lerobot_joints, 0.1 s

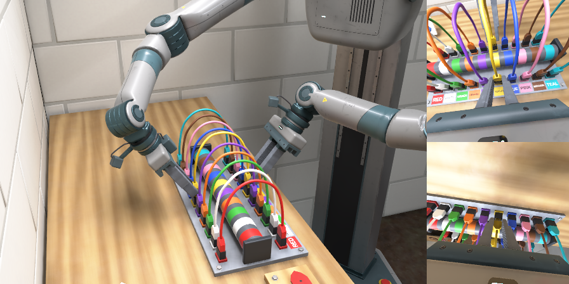R joints 66 23 -85 53 106 -89 -119, 620 -154 65, -46 32 -83, -57 -82 -1, 23. L joints 52 21 -98 120 13 -76 72, 482 -60 65, 50 -35 -79, -57 -82 0, 23. Torso joints 893. Base. Camera 1349 502 710, -69 -55 -46, -62 78 -1
{"right_j1.pos": 66.2, "right_j2.pos": 22.8, "right_j3.pos": -85.0, "right_j4.pos": 52.6, "right_j5.pos": 105.6, "right_j6.pos": -88.7, "right_j7.pos": -119.4, "right_grip.pos": 18, "left_j1.pos": 52.3, "left_j2.pos": 21.3, "left_j3.pos": -98.3, "left_j4.pos": 120.2, "left_j5.pos": 13.2, "left_j6.pos": -76.0, "left_j7.pos": 71.6, "left_grip.pos": 18, "t1.pos": 893.0, "forward.pos": 0.0, "left.pos": 0.0, "turn_left.pos": 0.0}

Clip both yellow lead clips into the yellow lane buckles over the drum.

{"right_j1.pos": 65.3, "right_j2.pos": 21.9, "right_j3.pos": -85.1, "right_j4.pos": 50.6, "right_j5.pos": 104.9, "right_j6.pos": -88.1, "right_j7.pos": -120.7, "right_grip.pos": 0, "left_j1.pos": 51.4, "left_j2.pos": 21.3, "left_j3.pos": -98.7, "left_j4.pos": 118.4, "left_j5.pos": 12.4, "left_j6.pos": -74.4, "left_j7.pos": 71.4, "left_grip.pos": 0, "t1.pos": 892.6, "forward.pos": 0.1, "left.pos": 0.0, "turn_left.pos": 0.0}
